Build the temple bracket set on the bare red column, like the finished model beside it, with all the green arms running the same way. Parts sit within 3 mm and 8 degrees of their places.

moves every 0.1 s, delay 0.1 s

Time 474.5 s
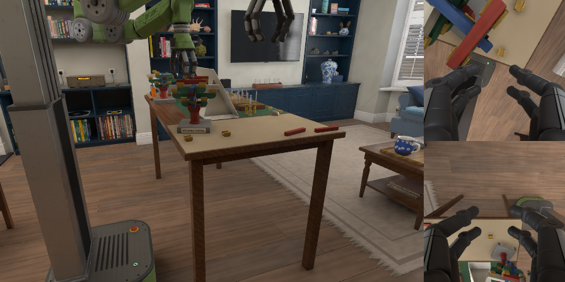C519 R540488429500600500407500463043t518470647i518529647m482529647r482471647e467447442 L474521499500600501562501421042t518529647i518471647m482471647r482528646e406477531

L495545486499509500500
L497550491499508499500
L498552495499507499500
L499552498499507499500
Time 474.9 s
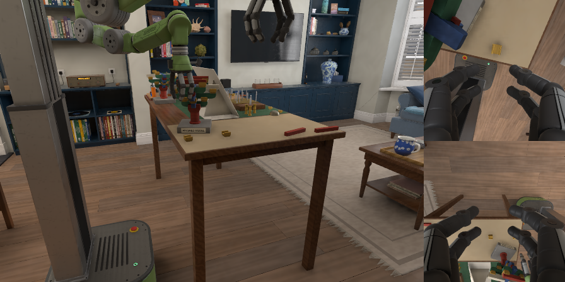C519 R540488429500600500407500463043t518470647i518529647m482529647r482471647e467447442 L473539494499600501553501415042t518529647i518471647m482471647r482528646e405485529

L499551500499507499500
L499547501500506499500
L499542501500506499500
L500532501499505499500
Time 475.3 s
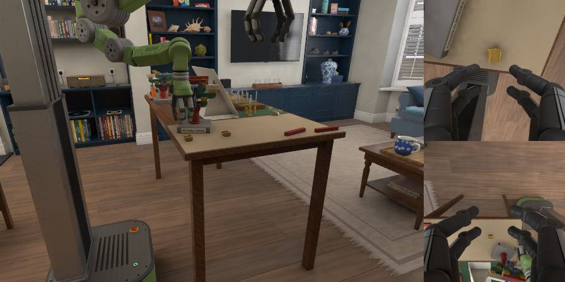C519 R540488429500600500407500463043t518470647i518529647m482529647r482471647e467447442 L473563493499600501543501410042t518529647i518471647m482471647r482528646e405495529

L500522501499503499500
L499511501
hold
L499499501
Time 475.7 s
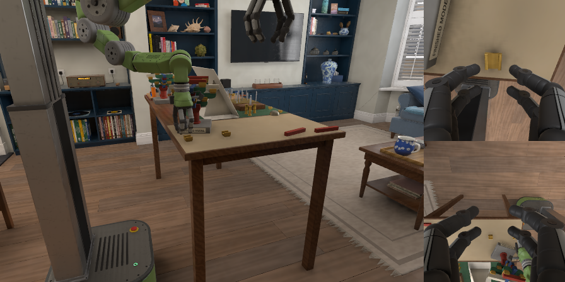C519 R540488429500600500407500463043t518470647i518529647m482529647r482471647e467447442 L473569493500600500540500409042t518529647i518471647m482471647r482528646e405496529

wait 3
L499499502
L498499503
hold
hold
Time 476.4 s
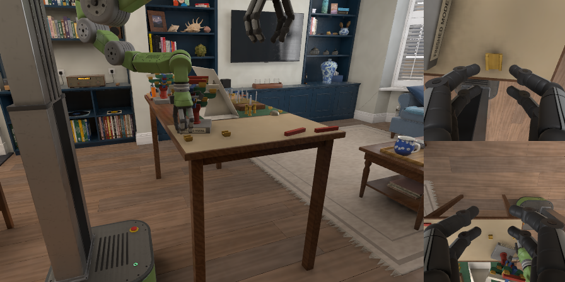C519 R540488429500600500407500463043t518470647i518529647m482529647r482471647e467447442 L473569494500600500540500409042t518529647i518471647m482471647r482528646e405497530

hold
L499507501
L499515501
L499517501
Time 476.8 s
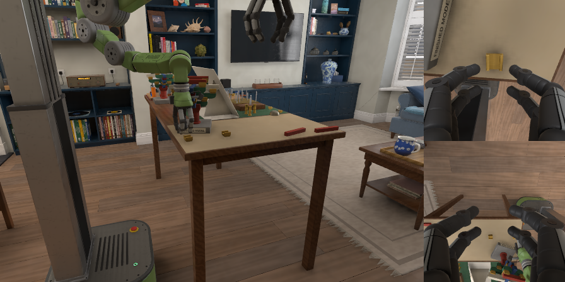C519 R540488429500600500407500463043t518470647i518529647m482529647r482471647e467447442 L473571494500600500540500409042t518529647i518471647m482471647r482528646e405497529

L499514501500500500500
L498511501
L498508501
hold
